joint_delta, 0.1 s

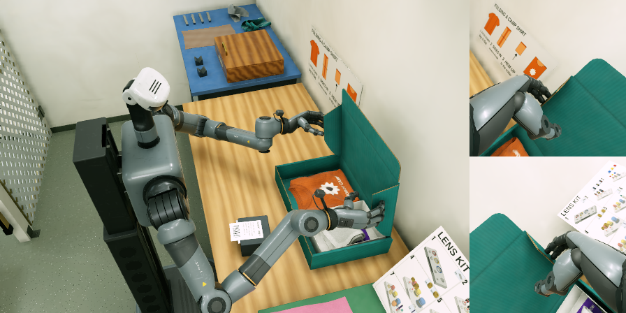R joints 9 41 -11 115 0 -39 127, 666 -273 279, 76 62 -18, 63 -78 -1, 61, tips 16 8 124, 27 86 125, 6 84 124, -16 85 121. L joints 28 38 -39 111 -20 -54 151, 676 96 279, 75 -64 -17, -65 -76 0, 60, tips 17 -8 123, 27 -86 125, 6 -84 124, -16 -85 121. Torso joints 631. Base. Camera 150 -935 1214, 12 71 -69, 97 -23 -6

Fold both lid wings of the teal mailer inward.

R499500499501501502499496t500500500i499493500m500499500r500500500 L500500499501501502499498t500500500i500504500m500501500r500500500 B500500500
